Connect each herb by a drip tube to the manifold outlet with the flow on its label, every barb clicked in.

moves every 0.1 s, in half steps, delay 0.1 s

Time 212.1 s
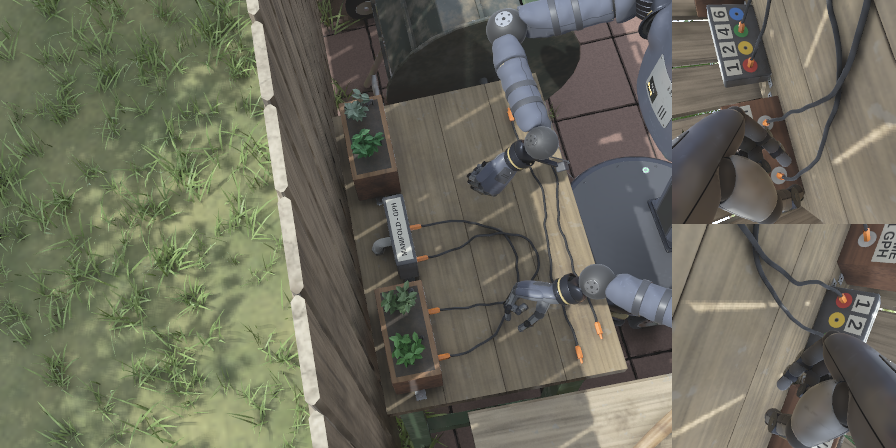C566 R522956477454569557448531420011t515529624i515565625m506544574r490541566l478539559e540914548 L538956378456567440576491435011t515472624i515435625m506456574r490460566l479461560e646900355

R545510590492536501500e501496554 L564508477510464501500
R543510586490538503500e498472548 L560508477510464503500
R539510582490536505500e498460542 L556510479508464503500
R538512575489536507500e499460534 L552510480508466503500
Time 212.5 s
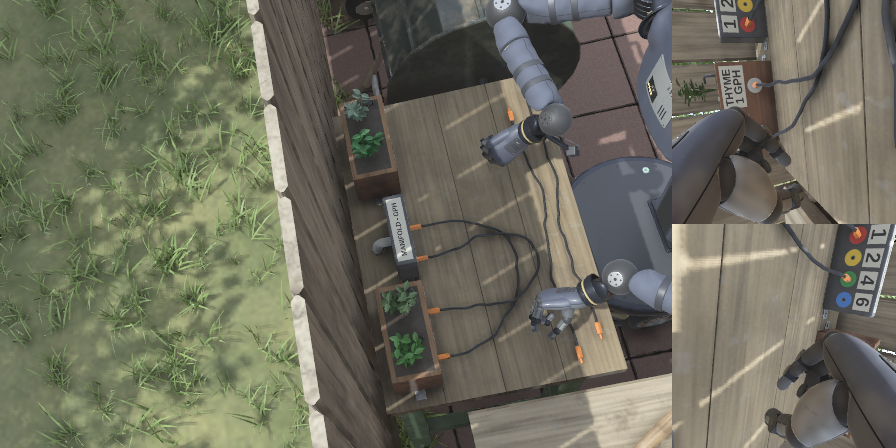C566 R532958496469573562428524435011t515529624i515565625m506544574r490541566l478539559e540909560 L552958373472571435590496458011t515472624i515435625m506456574r490460566l479461560e654897356

R534512569489536511500e500466524 L548510482508466505500
R531512561491534513500e499472516 L542512483506466504500
R526512554491534513500e499476508 L535510485506466504500
R520512544491534513500e497466492 L529510486506466504500
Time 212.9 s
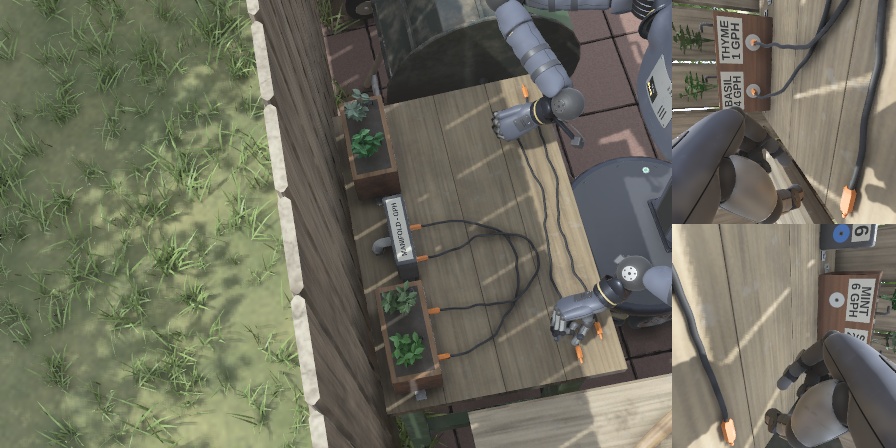C566 R540961511478575562412512454011t515529624i515565625m506544574r490541566l478539559e540903564 L563960369487573433598501482011t515472624i515435625m506456574r490460566l479461560e657896356

R517510536493532515500e492448471 L523510490504466502500
R512508525495528516500e493448459 L517508493504470502500
R507506515497526514500e496462455 L510508495504474502500
R505504508497520512500e497474462 L504506496502480502500
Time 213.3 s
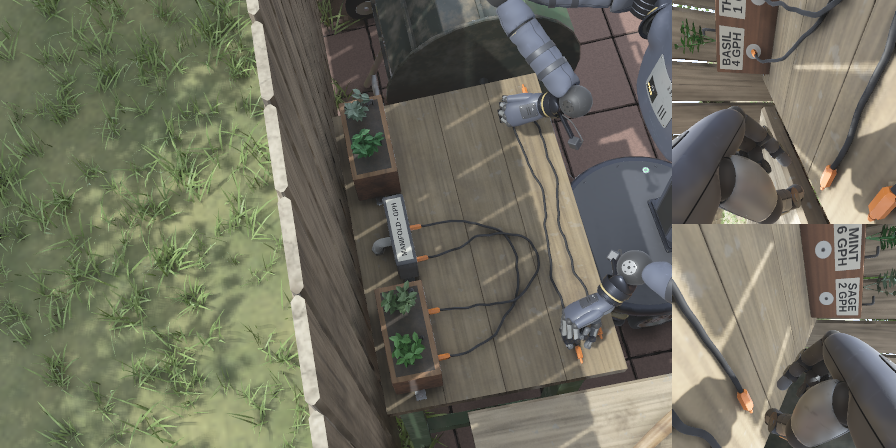C566 R543963518484577562403499475011t515529624i515565625m506544574r490541566l478539559e539893557 L568962367501576435600505507011t515472624i515435625m506456574r490460566l479461560e654898356

R502502504499514508500e499480470 L500502498500486502500
R500500502500508504500
R500502500 L500500502500498500500
R500500500
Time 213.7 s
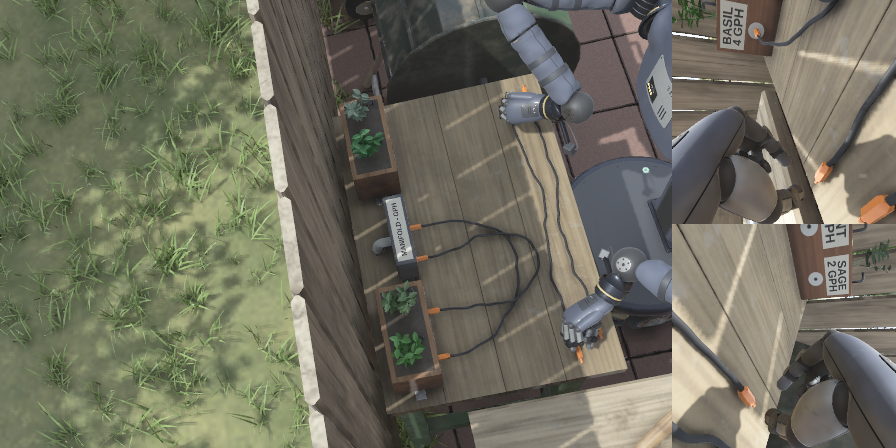C566 R544964519485576563401494484011t515529624i515565625m506544574r490541566l478539559e538890553 L569963366506576435599506515011t515472624i515435625m506456574r490460566l479461560e651899356

hold
hold
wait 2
R504498500e501494494
R506496501e501492494
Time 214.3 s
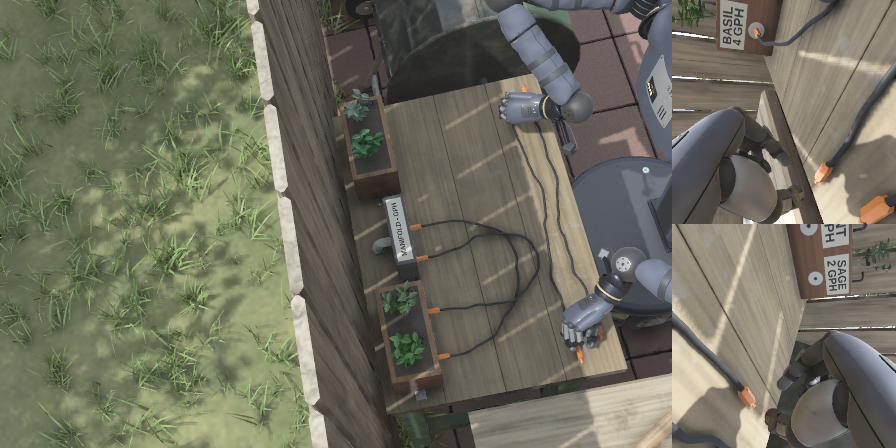C566 R544963519485576563401494484011t515529624i515565625m506544574r490541566l478539559e538890553 L568963366506576436599506515011t515472624i515435625m506456574r490460566l479461560e651899356

hold
hold
R500500500
hold
R500508500e498496496 L500508498
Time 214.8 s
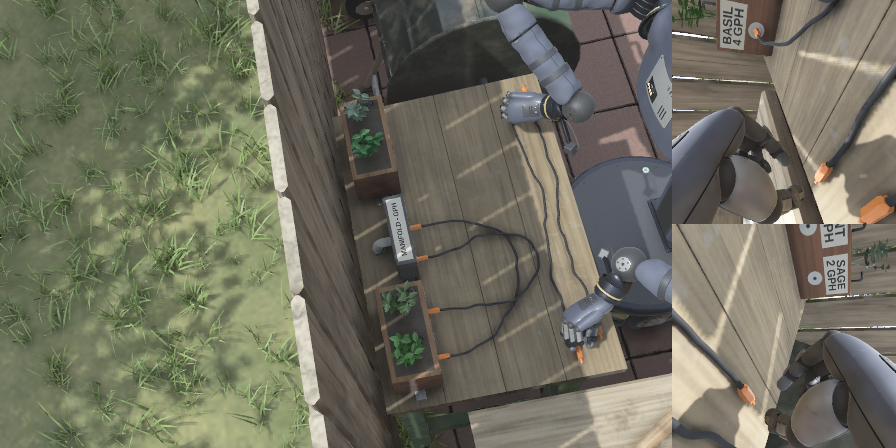C566 R544963519485576563401494484011t515529624i515565625m506544574r490541566l478539559e538890552 L568963366506576436599506515011t515472624i515435625m506456574r490460566l479461560e651899356

R496522502500496500500e499488488 L502524496500502500500
R496534502e500488474 L502536496500504500500
R498542502498498500500e500502476 L500542498
R498538500e499514484 L500538500
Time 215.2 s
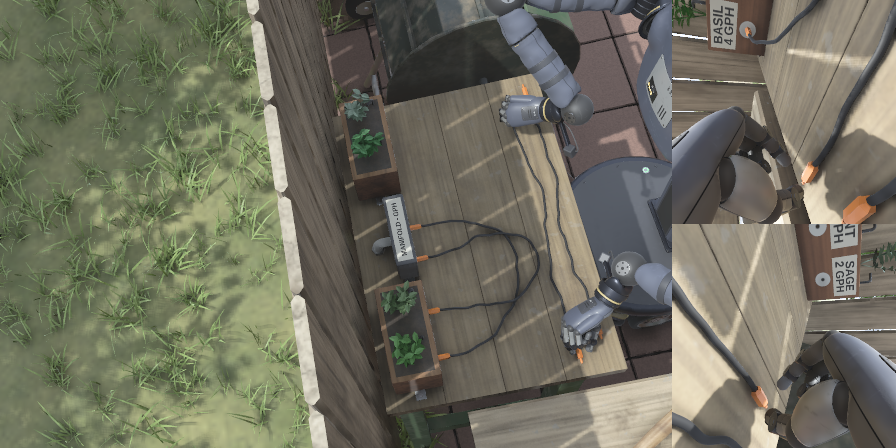C566 R544970519484577562402494482011t515529624i515565625m506544574r490541566l478539559e538888548 L569970366505576435599506514011t515472624i515435625m506456574r490460566l479461560e650901356

R498526502500498500500 L500526502
R500514502 L500514502
L502508500
Rt503499501
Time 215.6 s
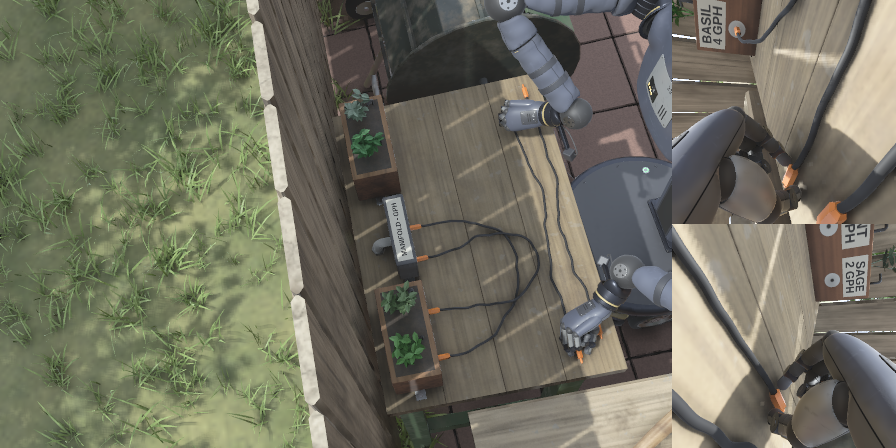C566 R544973519483576562402494481010t512530623i515566625m506544574r490541566l478539559e538890547 L569973366504576435599506514010t512471624i515435626m506456574r490460566l479461560e648902355

Rt504498501 Lt504501501
Rt505498502i500499500 Lt505501501
Rt503503501i500495500 Lt503496501i500505500
hold
R498506502t503505500i500495500 Lt503495500i501506500
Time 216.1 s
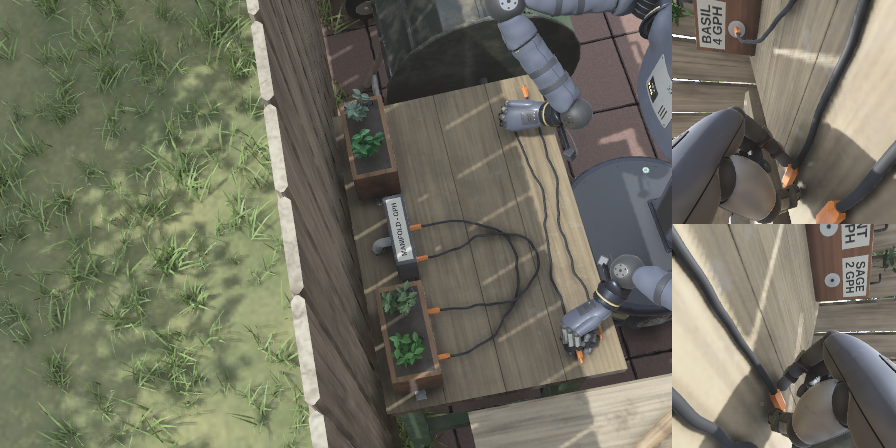C566 R544973519484576562402494482007t512531624i515563626m506543574r490541566l478539559e538890547 L569973366505576435599506514007t512469625i515437626m506457574r490460566l479461560e648902355

Rt503505500i501494500 Lt503493500i501507500
Rt503506500i501494500 Lt503493500i501507500
Rt503506500i501493500 Lt503494499i501508499
Rt503506500i501492499 Lt502498499i501508499
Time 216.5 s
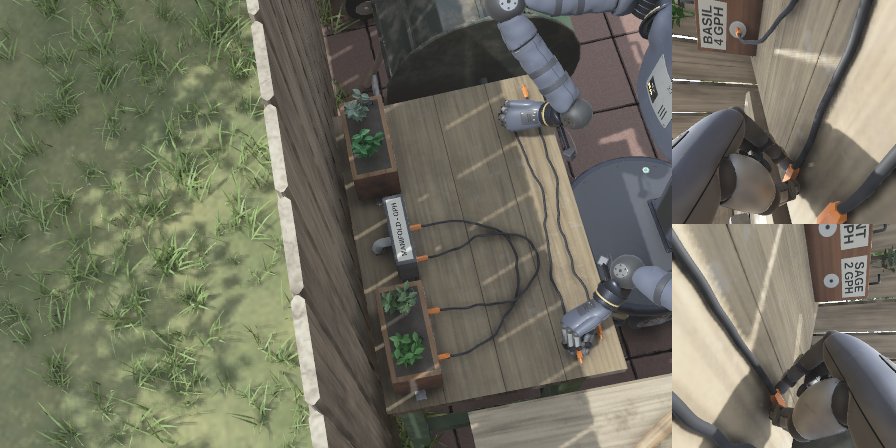C566 R543973519483576562402493481001t512535625i515560627m506543574r490541566l478539559e538890547 L569973366504576435599506513001t513464625i515440627m506457574r490460566l479461560e648902355

Rt503502500i501494499 Lt503493498i502510497m500500499r500500499l500500499
Rt503507498i502490497m500500499 Lt503487496i503515494m500500497r500500497l500500498
Rt504512495i503485494m500500497r500500497l501500497 Lt503483495i503518493l501500497
Rt504515494i504481493 Lm500500497r500500497
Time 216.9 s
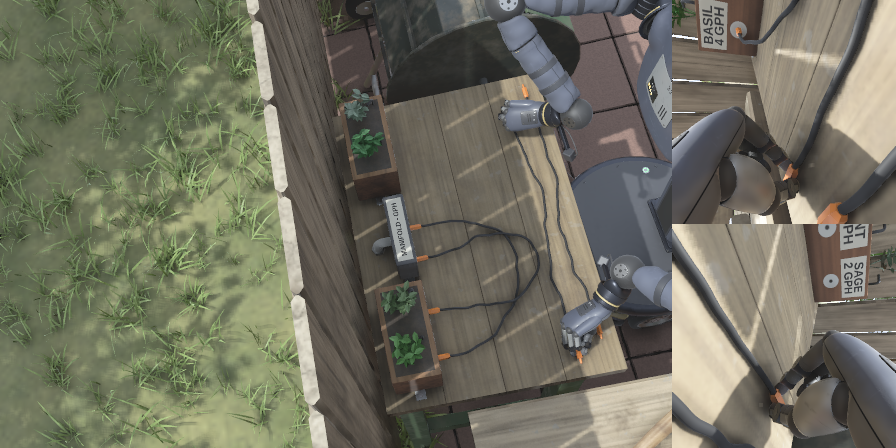C566 R543973519483576562402493481000t513537624i515559627m506544573r490541565l479539559e538890547 L568973366504576435599507513000t513463624i516442626m506456572r490460564l479461558e648902355

Rt503514495i503482493m500500497r500500497 Lt503485495m500500497r500500497l501499497
Ri503481493m500500497r500500497l501500498 Lm500500497r500500497
Rm500500497l501500498 Lt503486495m500500497r500500497l500500498
Rm500500497r500500497l500500498 Lm500500497r500500497l500500498
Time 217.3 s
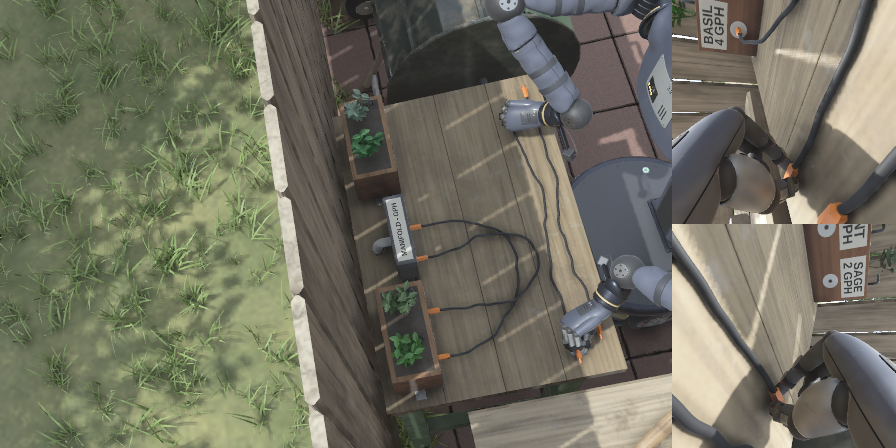C566 R543973519482576562402493481000t513538624i516559626m507544570r490540561l479539556e538890547 L568973366504576435599507513000t513462624i516442627m506456569r490460561l479460555e648902355

Rm500500497r500501497l500500498
Lm500500497r500499498l500499498
R502504502498502496500t503521492i505474489m500500497r500501498l500501498 L502504498502500498500t504479492i505526489m500500497
R500498502493500491500t504526489i506469485m500500497r500501498 L500498500506500497500t504473488i506531485
R498490504489496485500t504527488i506468484 L498490502508504497500i506532484m500499498r499499499l500499499
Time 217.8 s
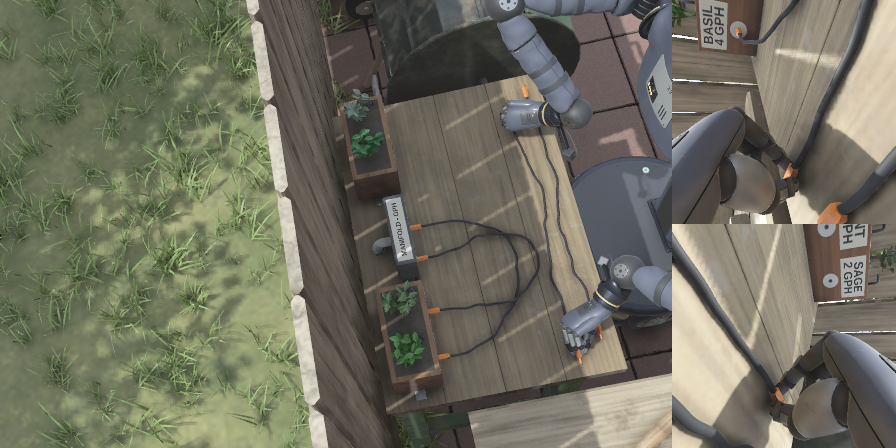C566 R543973519484577561402494482000t513538624i516558626m507544565r490541558l479540553e538889549 L568973366504577436599506513000t513462624i516442626m506456564r490459558l479460552e649901355

R496484504489488483500i506469485m500501498l500501499 L495484508506512497500t504472487
R492480503487480483500t504520492i504477490r500501499l500501499 L491478513506520497500t505479492i504524490r500499499l500499499
R486478503487476483500t504513496i502485494l500501499 L484478519508524495500t506487496i502516494r500499499
R480478502488474481500t505513496 L478478524508526495500
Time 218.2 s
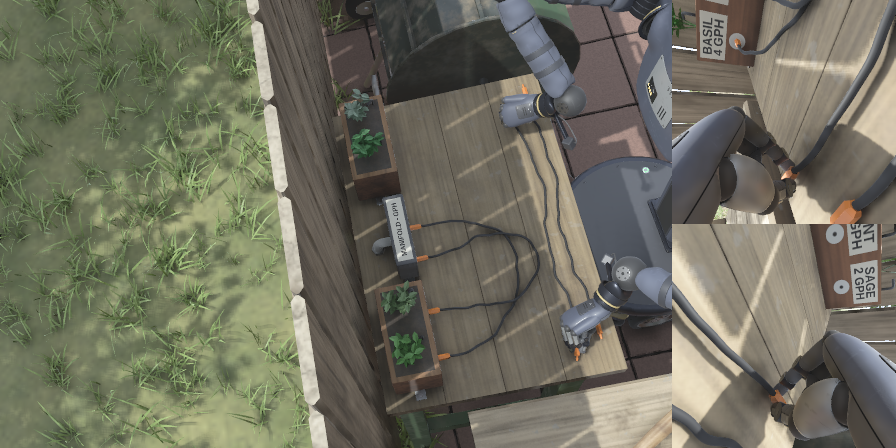C566 R542970519488584553404504471000t512537624i516557626m507545563r490542556l478541551e541882563 L567969368500580440600503503000t510462624i516443626m506455563r490458557l478458551e653898356

R476480500488472479500e528484593 L471480532508526495500r500499499
R470480499490472481500t504516494i503484494e531492591 L467480537508526495500t505485495
R466482501492472481500 L460482543509528493500
R462484501494470481500t503515495i502486495 L454484548507530493500
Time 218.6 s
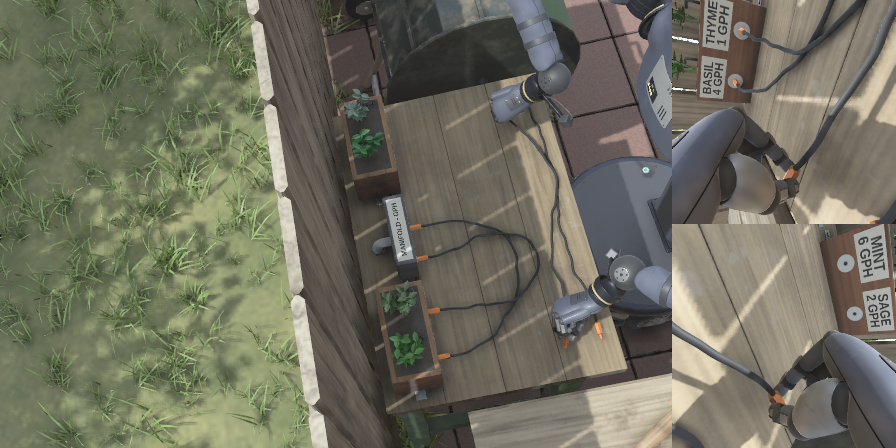C566 R537966519490589545412513454000t513536625i516556626m507545563r490543556l478542551e545879577 L561966374493583445599499485000t513463625i516443626m506455563r490458556l478458551e652898356

R456484498493468483500e529504557 L449484552506530495500
R450484498495468486500t504518494i502483493e524510548 L445486558504530494500
R448486500497468486500t504521493i503480492e518502530 L436486565502532496500
R444488499499468490500t505523491i504477490e511494515 L434488571502532496500
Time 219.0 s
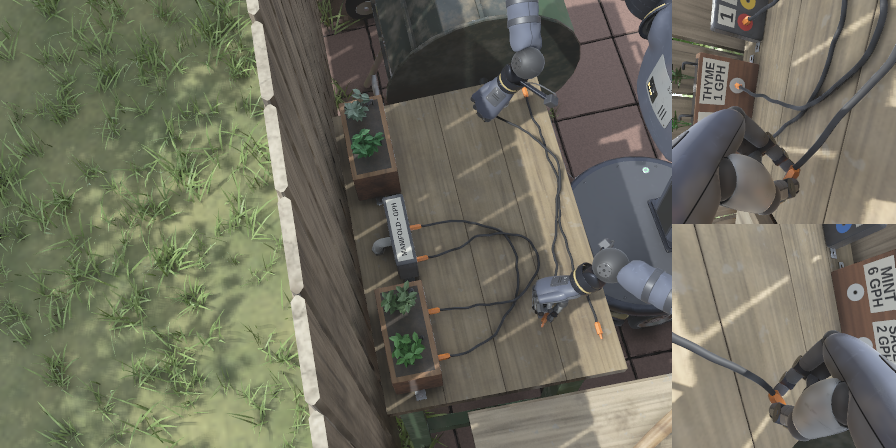C566 R526962518492592538430523432000t513536624i516557626m507545563r490543556l478542551e552878591 L548962388484586452592495460000t513463625i516443626m506455563r490457556l478458551e639903355

R442488497501466494500t506526490i505475489 L432490571502532496500
R442490497500466498500t506528488i505472487 L432492571500532498500t504482494i503518493e419514513
R444492497500468502500t506529487i506471486 L432492571500532500500t504479492i503521491e418512519
R444494497502468504500 L430492570498532502500t505476491i504524490e420510523
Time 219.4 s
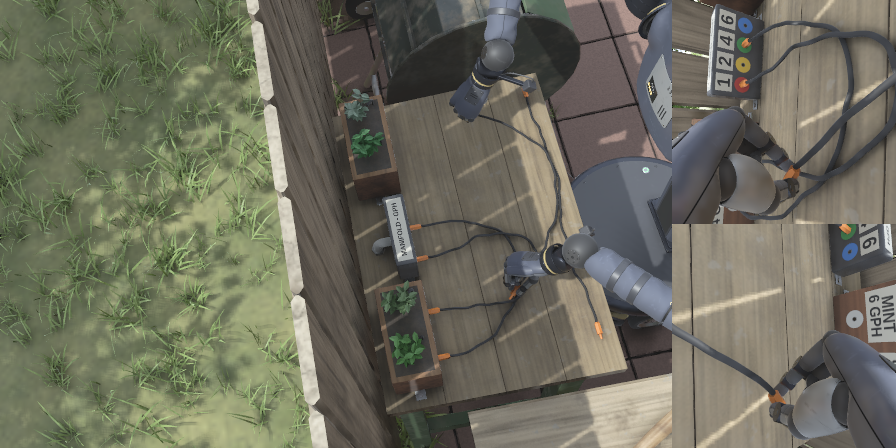C566 R515960518488592536448525418000t513537624i516556626m507545563r490543556l478542551e553877591 L534960402476587457581493441000t513463625i517443626m506455563r490457556l478458551e625906357

R444494497501466508500 L432494571498532504500t506474489i501526487e424506526
R446496499499468512500 L434496567498532506500t509473488i500528485
R450496500497468516500 L437498561498532506500t510471487i505530485
R454498500495468518500 L443498555499532508500t511471487
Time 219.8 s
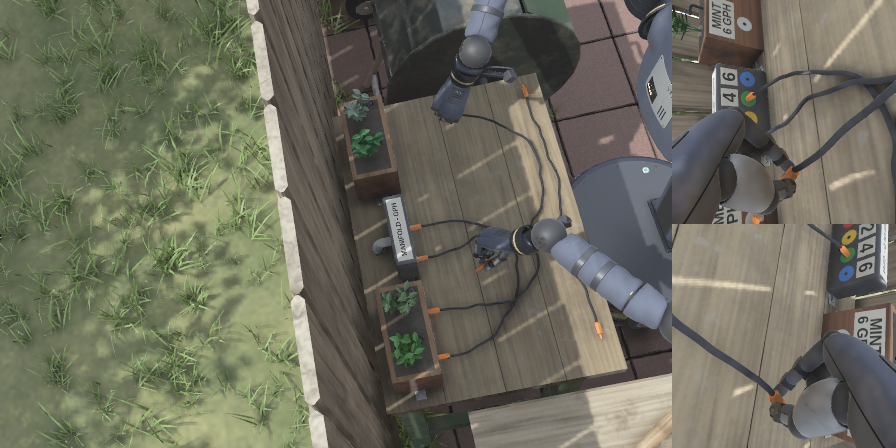C566 R500958517472591531471523407000t512537624i516556626m507545563r490543556l478542551e552879591 L516959419463585464562493421000t510462624i516444626m506455563r490457556l478458551e604908365

R458498500492470519500e503512510 L448498548499530510500i506529486
R462500499490472519500 L454498540499528510500
R466502499490472519500t506522492i504478491r499501499 L459500535501528510500
R472502502488472519500t505518494i503482493 L464502527501528510500
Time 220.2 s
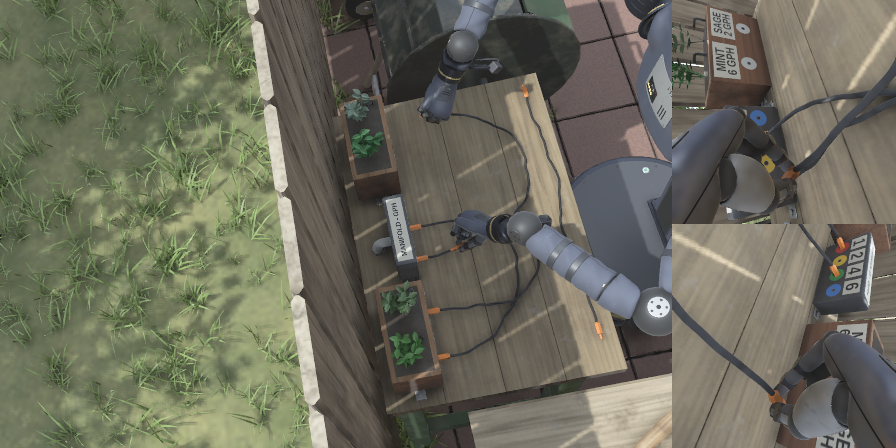C566 R491958516456588519487515402000t512537624i516556626m507545563r490543556l478542551e553881593 L506958429452583471545495411000t511462624i516443626m506455563r490457556l478458551e598908369

R476502502486472519500t505515495i502486495 L470502522501526510500
R480502502486474519500 L477502514501524510500t507478491i504522490
R484502503489478515500 L483502509501522508500t506486495i503515495m500500499r499499500
R488502501491484511500t503515495 L488500503501516506500t505485495
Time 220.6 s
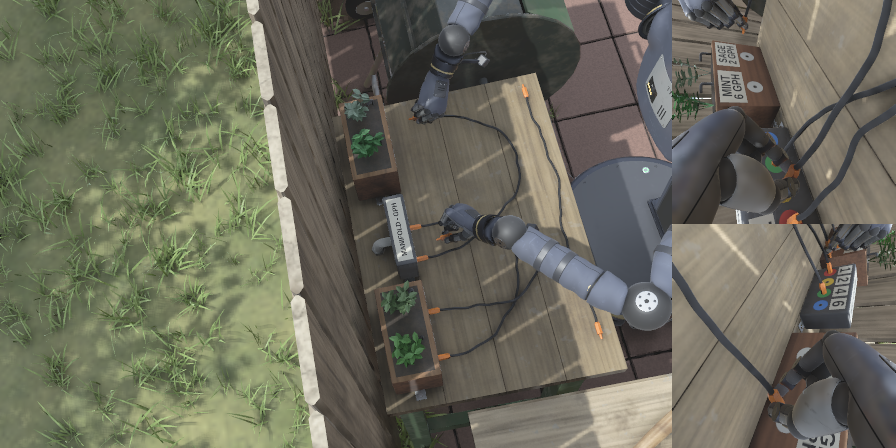C566 R485958516441580498508504400000t514536625i516557626m507545563r489543556l478542551e555890599 L498959435440579484524499403000t514463625i517443626m506455563r490457556l478458551e593910372

R494502499491488509500 L492500499501512506500
R498500500493492507500 L496500500500508504500t503485495i501516494
R500500502498496504500 L500500498
hold
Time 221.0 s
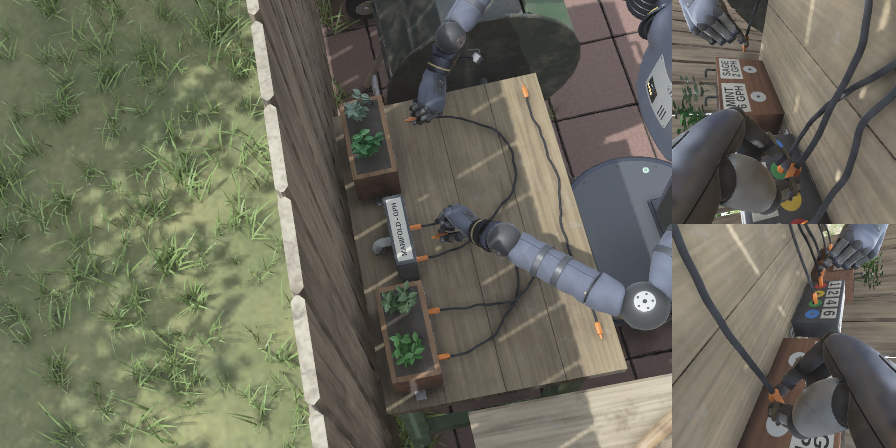C566 R483958516436576489516499401000t514536625i516557626m507545563r489543556l478542551e557895601 L496959435436576489517500401000t516463625i516443627m507455562r489457556l478458551e593910372

R500500500
hold
Rt501515495
R498500500 L498502500
R488508497500498498500 L488510499500502498500
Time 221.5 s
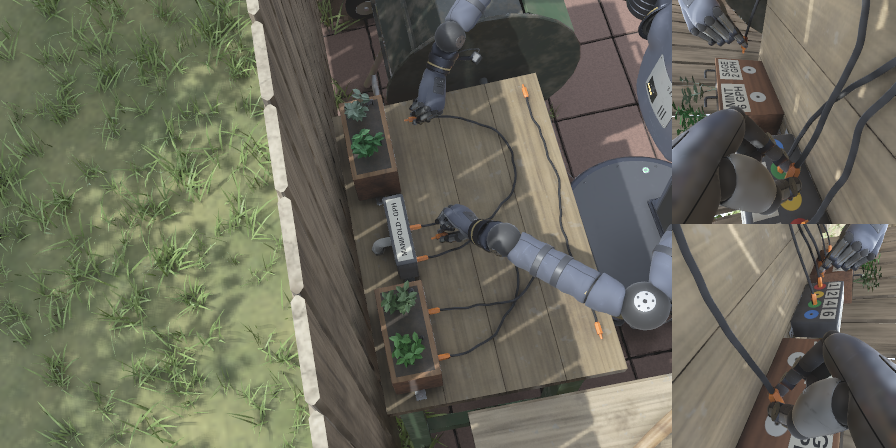C566 R483959516436576489516500401000t514536625i516557626m507545563r489543556l478542551e557895601 L496959435436576489517500401000t516464625i516443626m507455562r489457556l478458551e593910372

R476518494501498494500 L478518498500504496500t502485495m500500501
R468520493502498494500 L470520495501504494500
R468516493502498494500 L468514493502504494500
R472508496 L472508496502504496500
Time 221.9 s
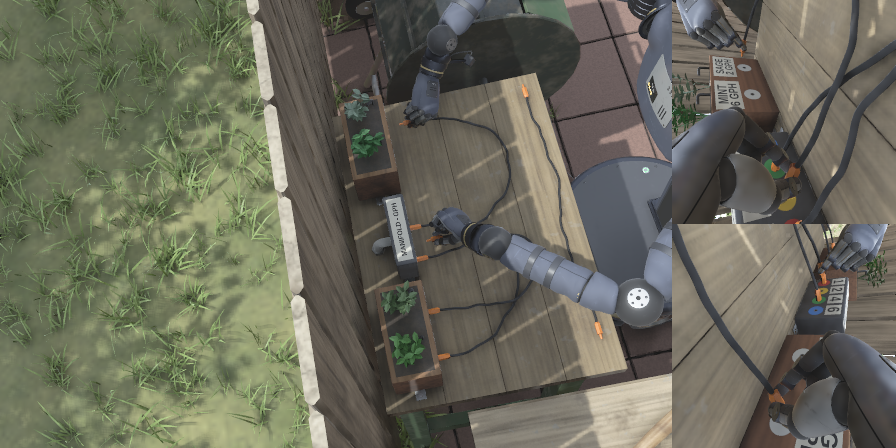C566 R477962515439579489518500402000t514536625i516557626m507545563r489543556l478542551e553900596 L491962434439579491514500401000t515464625i516443626m507455563r489457556l478458551e589913376

R478502498500498496500 L478504496500504498500t501485495
R482500497 L482500497
R486500497e489498485 L486500497
R488502497 L488500497
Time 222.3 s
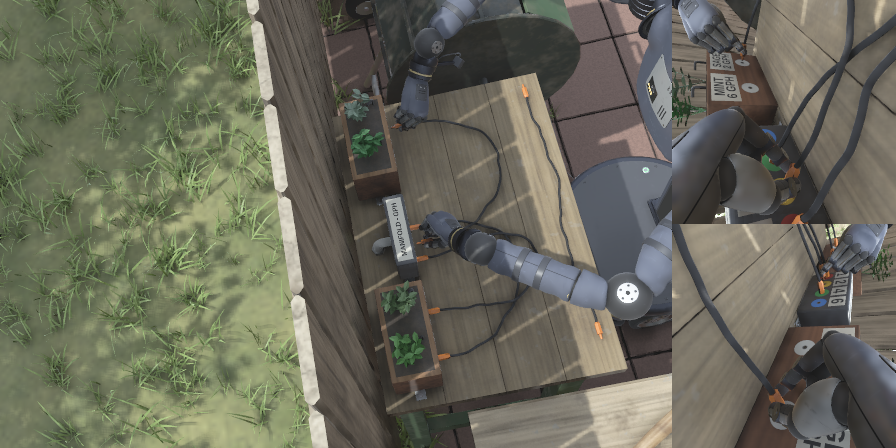C566 R473963514441580489519500402000t514536625i516557626m507545563r489543556l478542551e551902592 L486963434440580493512500401000t515464625i516443626m507455563r489457556l478458551e586915379

R488500499 L490500497
R490500499 L490500499
R488500499t501518493i503482493 L488500497
R482500498t501521492i504479492 L484502495
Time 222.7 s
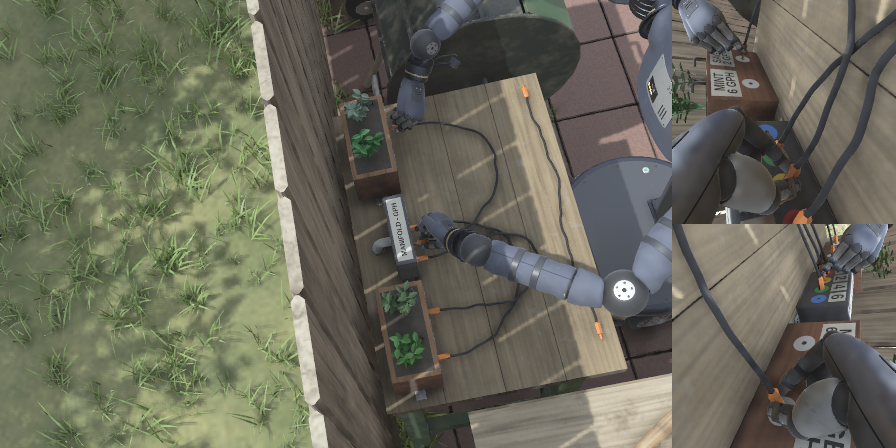C566 R471963514442580489519500402000t515536625i516557626m507545563r489543556l478542551e550902591 L484963433440580493512500401000t515464625i516443626m507455563r489457556l478458551e585915381

R480502498t501523491i504477490 L482502495t501482494i503519493
R480502498t501525489i505474488 L482502495t501479492i504521491
R482500500t501528488i505471486 L485502493t501476490i505524489
R482500500t501529487i504471485 Lt501474489i505527488
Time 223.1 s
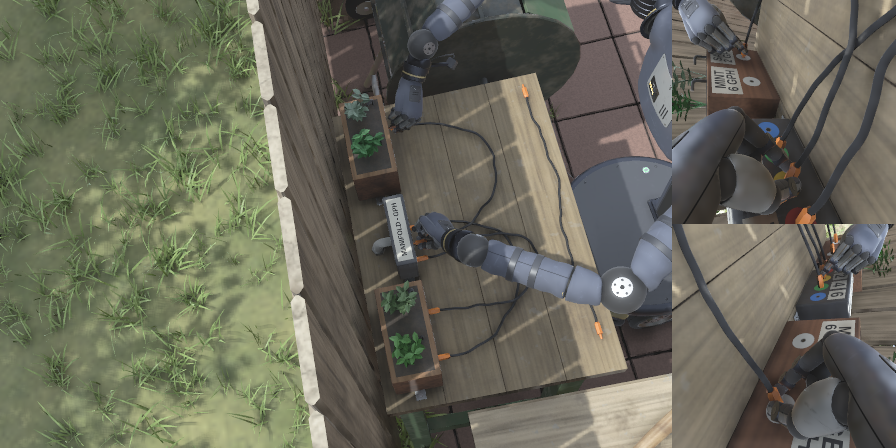C566 R470963513442581489519500402000t516537624i517557626m507545563r489543556l478542551e549903589 L483963433440580493511500401000t515463625i516443626m507455563r489457556l478458551e583915382

R482504500 L487506491t502471487i506529486
R482506500500502502500 L487508493i506530485
R484508499 L486508495
R488504499 L490504497t501471487
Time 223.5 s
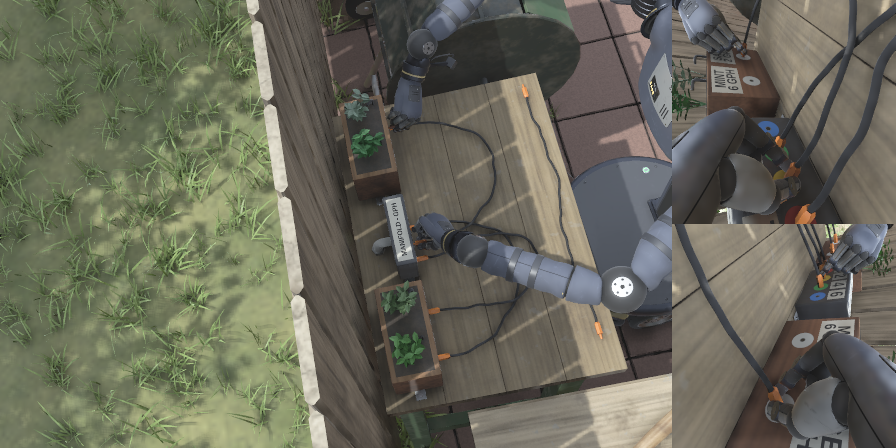C566 R470963514442581489519500402000t516537624i517557626m507545563r489543556l478542551e549903589 L483963433440580493511500401000t515463625i516443626m507455563r489457556l478458551e583916382

R492502499 L494502498
R492500499 L494502498
hold
hold
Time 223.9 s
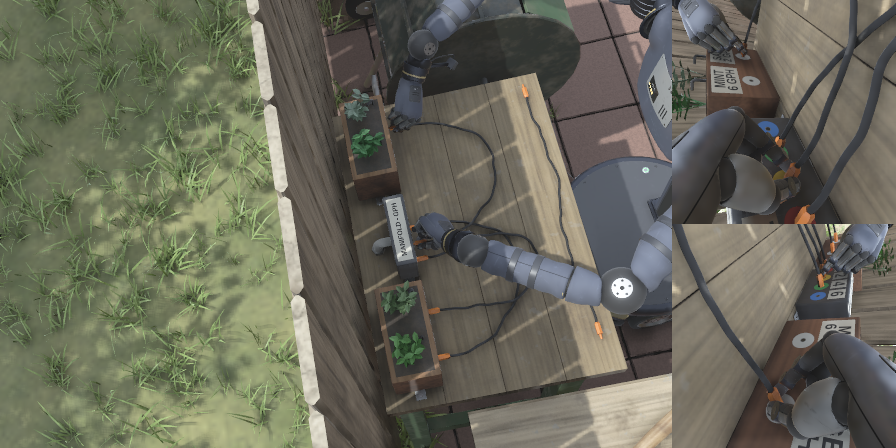C566 R470963513441580489519500402000t515537624i517556626m507545563r489543556l478542551e550903590 L483963433440580493512500401000t515463625i516443626m507455563r489457556l478458551e584915382

hold
R496502500t500515495i502485494 L496502498t501485495i503516494
R500502500t500501500i500499500 L500502500t501500500i500501500e498488496
Rt500498500i500501500 L500502500500500498500t500502500i499499500e498490498
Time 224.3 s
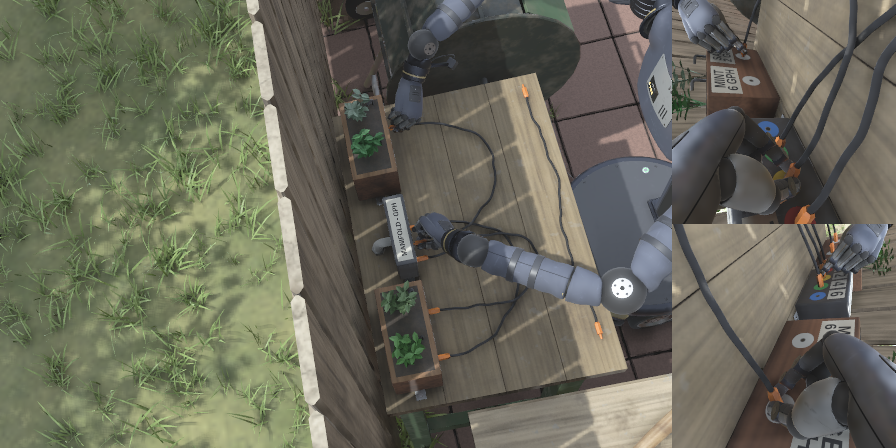C566 R470963513441580489518500402000t515537624i517557626m507545563r489543556l478542551e550903590 L483963433440580493512500401000t514463625i516443626m507455563r489457556l478458551e584915381

R500500500502500502500t501497500i500502500 Lt500502500i499497500
R504502500505500508500t500497499i500503499 L502502500500500502500t500503499i500497499
R512504501507498515500t500495499i499505499m500500502r500499502l500499501 L504502500500500504500t500505499i499494499m500500502r500501502l500501501
R516504501509498517500t500497500m500497504r501496504l501497503 L510502501499498510500i499496499m500499504r500500504l501503503
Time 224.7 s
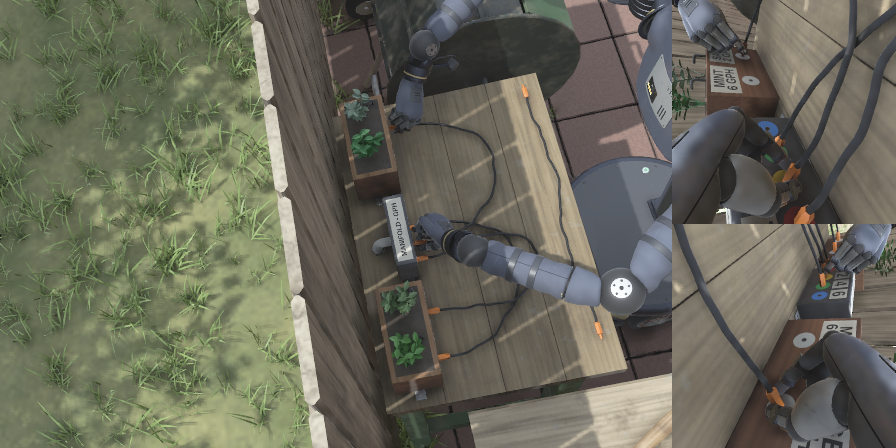C566 R470964514438578491518503402004t515533624i517560626m507545563r489543556l478542551e551901592 L483964433439579493512500401005t514467624i516440626m507455563r489457556l478458551e585914381

R514502501510500519500i499502500m500500505r500499505l500499504e501464506 L518504502497496518500t500502500i499498500m500500505r500501504l500501504
R514504501510500519500m500500504r500499503l501499503 L524508502496496526500m500503506r501503504l500501503
R514504499510498519500m500500507r500501505l500501504 L524508504495496530500i500501500m500503505r501503504l500499504
R516504499511498517500l501499504e500468498 L524506506496496528500m500500505r500501504l501501504
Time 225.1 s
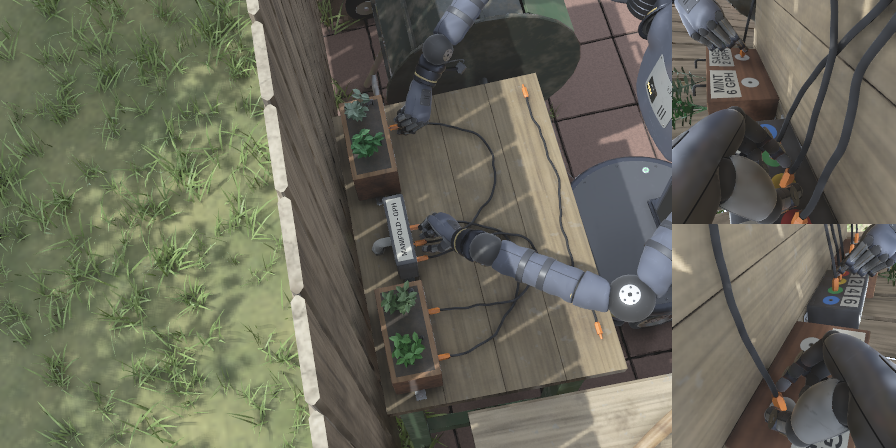C566 R473964514429570495518512402008t515530624i516564626m507544568r490541560l478540555e551896592 L486964433430571490514500401009t514470624i515436626m507456568r490459560l478460555e589915376

R516504501509498517500l501499504e503498506 L521506508498498524500r500499504l501501504
R514506501509500517500m499501502r500500502e510528519 L514504505499498516500m500500502r500500502
R512506501509500517500 Lm499500502r500500502
R506502502507500513500r500499501 L500500500
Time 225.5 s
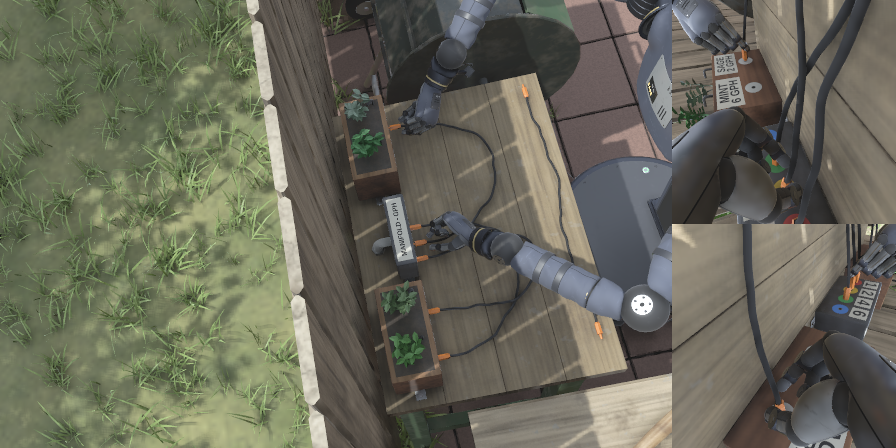C566 R476965514420560499517521404008t515530625i516563626m507543573r490541565l479539559e552895594 L490965434419558487517500401008t514469624i515437626m507456573r490460565l479461559e595919373

Rr500499501
hold
hold
R500500498t500505500i500494500 L500498500t501496500i501506500
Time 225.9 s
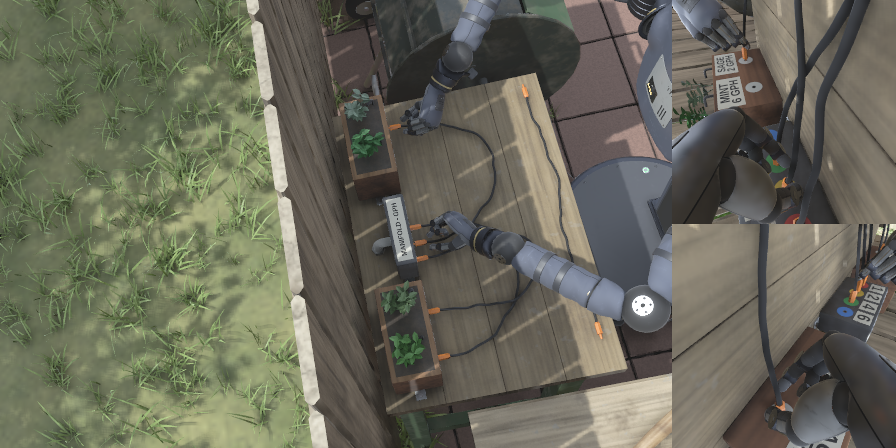C566 R477965514417556501516525405008t515530625i516563626m506544574r490540566l479539560e553899596 L490965434419557486517500401008t514469624i515437626m506457574r490460566l479461560e595919373

R500500498
Rt499505500i500494500 Lt500496500i500506500
Rt500505500i501494500 Lt500496500i500506500
Rt500505500i501494500 Lt500496500i501506500
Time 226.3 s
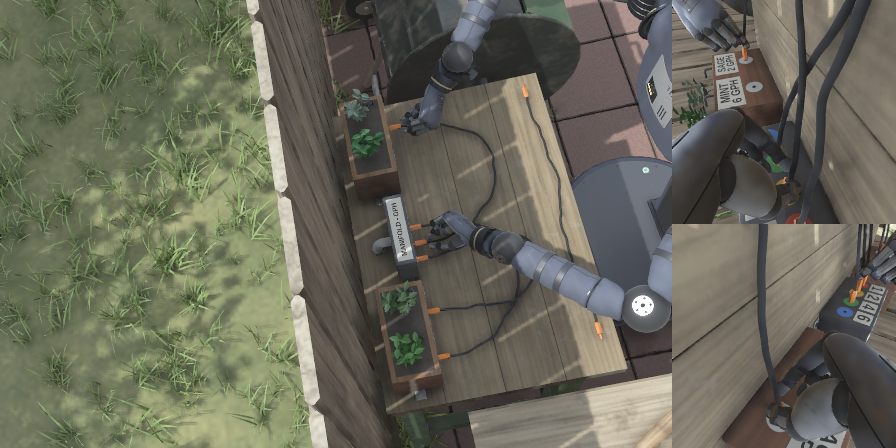C566 R477965514417556501516525405001t515535625i516558626m506544574r490540566l479539560e553899596 L490965434419557486517500401002t515466624i516442626m506456575r490460566l479461560e595919373

Rt500505500i501493499 L500498500t500496500i501507499
R496498500502498500500t500507499i501492498 L496498500498502500500t500495500i501507498
R492496499504496502500t500509499i501496499 L492498499496504502500t500494500i501507498
R488496499506494504500t500509497i501492497 L486498497492506503500t500497499i501505499
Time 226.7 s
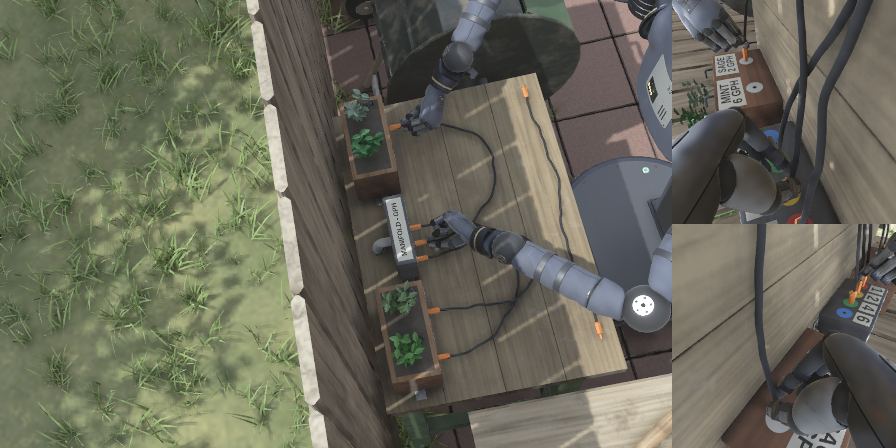C566 R477965514417556501517526405000t515537626i516554626m506544574r490540566l479539560e553898595 L490965434419558487516500401000t515464625i516446626m506456575r490460566l479461560e595918373

R482498498509492507500t501516494i503484494m500500497r500500498l500501498 L482498495488508505500t500489496i502513496m500500498r500500499l500500499
R474500498511490507500t502523490i504476490r500500497l501500497 L477500492486508505500t501481493i503520492m501500497r500500497l501500497
R470502497511490507500t501526490i503477490m501500497r500500497l501500497 L473504492488508505500t501475491i504523490m501500497
R468502497511490507500t501527490m501500497r500500497l501500497 L469504489488508505500m500500497r500500497l501499497
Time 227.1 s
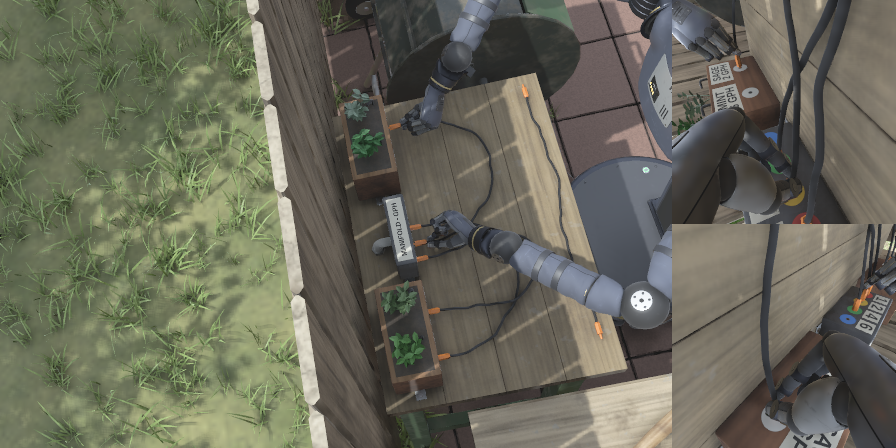C566 R476964514415552499522533408000t517537625i518552626m506544572r490540564l479539557e551894592 L489964434417554487510491401000t517465625i518448626m506456572r490460564l479461558e592914374

R464504499509492507500m500500497r500500497 L465502489488506505500m500500497r500500497l501500497e481480510
R462504497507492507500m500500497r500500497l500500498 L465502491492504505500m500500497r500500497e485484509
R462502497506494504500t500521493i502482493m500500497r500500497l500500498 L467504491494504505500m500500497r500500497l500500498
R464502497t499516495i501486495m500500497r500501498l500501498 Lm500500497r500500497l500500498
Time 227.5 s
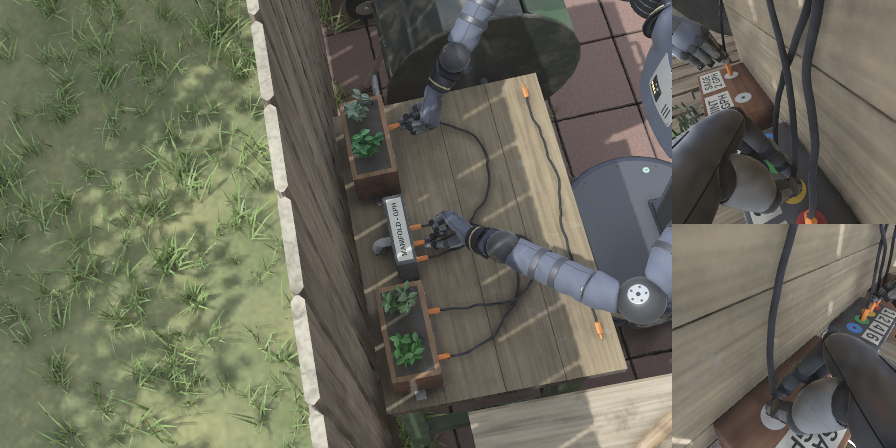C566 R475964514413550497525540412000t517537626i518552626m506544568r490540561l479539555e550891590 L488964434415551487506484401000t516464625i517449626m506456569r490460561l480461555e590912375

Rt499513496i501489496l500501499 Lm500500497
Rm500500501r499501501l500501501 Lm500500497r500499498l500499498
Rm500500502l500500502 Lm500500497
R470502495t500513496m500500502 Lm500499498
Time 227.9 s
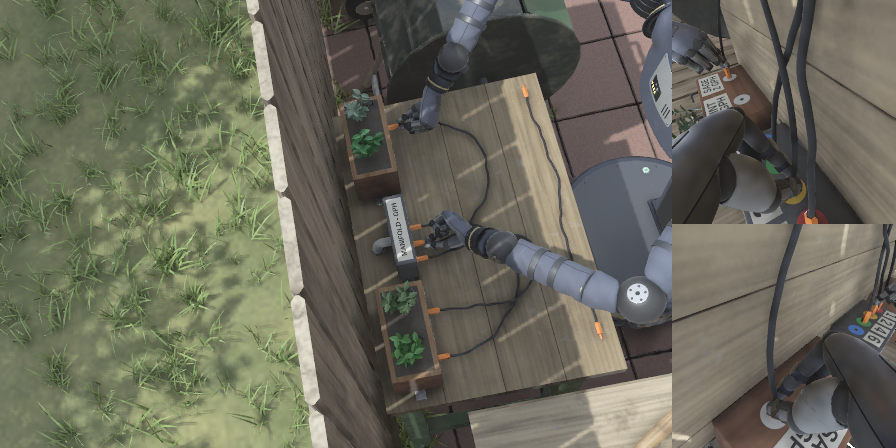C566 R474964514413550497526541413000t516537626i517552626m506544567r490541560l479540554e549890589 L488964434415550487505483402000t516464625i517449626m506456564r491459558l479460552e590912375

R488502499t500508497i501494498m500500503r500500502l500500502 L471500492498500502500r499499499l500499499
R506500501t499500499i499503500m500499505l501499503 L472500494496502504500m500499499
R502502500t499495499i498509500m500500506r500500502 L472498496r499499499
R498502500t499494499i498511499m500500504r500500502l501499503 L474494496t501481493i503516493r500498499l500499500
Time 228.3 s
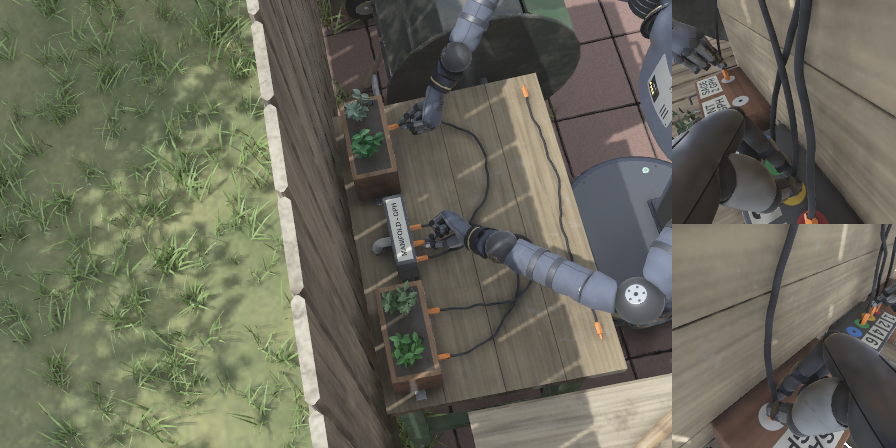C566 R476964514413549497526541413000t515535625i516556627m506543572r490541562l479539557e551892592 L487965434414550487503481402000t516464625i517450625m506455563r490459557l478459551e590911375

Ri499509497r500500502l500500502 L475494492t500487496i502510496m500500501r500499500l500500501
R496504502500500500500i499505499r500500502 L473494492t500489497i502508497m500501503r500500502l500500502
R494506501i500501501r500500502l500500501 L472492494m500501504r500501503l501501503
R494506498 Lt499490497m500501504r500501503l501501503
